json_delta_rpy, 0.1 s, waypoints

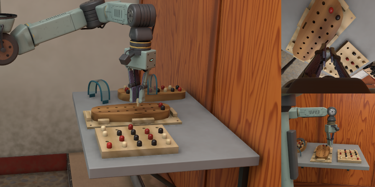R 672 -237 94, 0 -1 -100, 69 -72 0, 11. Camera 483 -1427 465, 15 95 -29, 99 -15 3

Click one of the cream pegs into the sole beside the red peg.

{"arm": {"position": {"x": 22.0, "y": 19.2, "z": 0.4}, "rotation": {"roll": 0.2, "pitch": -0.2, "yaw": -0.8}, "grip": 0.00}}
